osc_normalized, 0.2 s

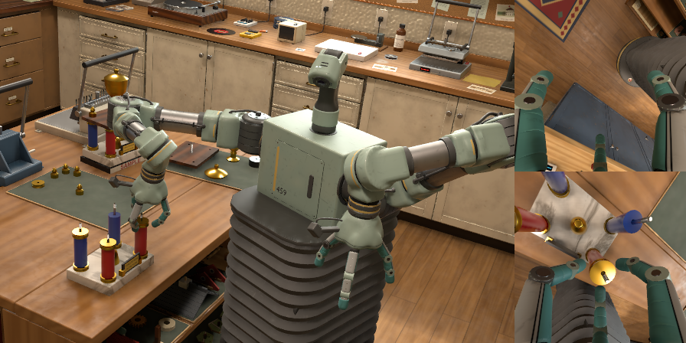R 360 -287 141, -2 -26 -97, -91 -39 12, 50, tips 0 -33 146, 30 17 146, -27 16 146. L 327 364 302, 0 0 -100, 0 -100 0, 142, tips 0 82 147, 71 -41 147, -71 -41 147. Base. Camera 1268 1001 1019, -65 -64 -41, -73 68 9

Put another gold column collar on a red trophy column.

[0.001, -0.002, -0.001, 0.000, 0.000, 0.000, 0.25, 0.000, 0.000, 0.000, -0.016, -0.009, -0.001, -0.007, 0.003, 0.002, 0.001, -0.002, 0.000, 0.000, 0.000, 0.000, -1.00, 0.000, 0.000, 0.000, 0.000, 0.000, 0.000, 0.000, 0.000, 0.000, 0.000, 0.000, 0.000]
